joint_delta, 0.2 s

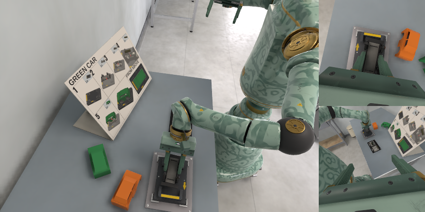R joints 63 42 -36 141 -115 86 -19, 330 -41 334, 12 81 -57, 99 -14 1, 110. L joints 43 79 -55 101 83 -107 -28, 384 584 72, -3 53 -85, 100 5 0, 37. Torso joints 358. Base. Camera 390 909 746, 12 -65 -75, -97 -25 6

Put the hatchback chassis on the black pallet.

L503493503465509498505492
